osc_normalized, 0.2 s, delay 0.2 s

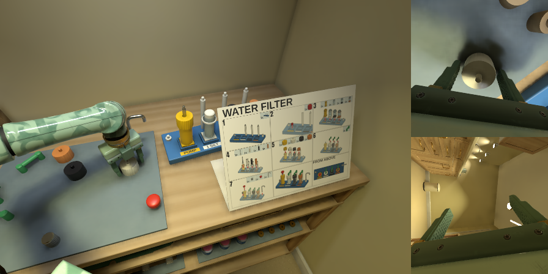R -191 -203 744, -79 54 29, 0 -47 88, 110. L 422 395 890, 0 0 -100, 88 -47 -1, 71. Base. Camera 126 27 1426, 67 23 -71, 33 -94 0

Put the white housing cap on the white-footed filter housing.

[0.000, 0.000, 0.000, 0.000, 0.000, 0.000, -1.00, 0.000, 0.000, 0.000, 0.000, 0.000, 0.000, 0.16, 0.000, 0.000, 0.000]
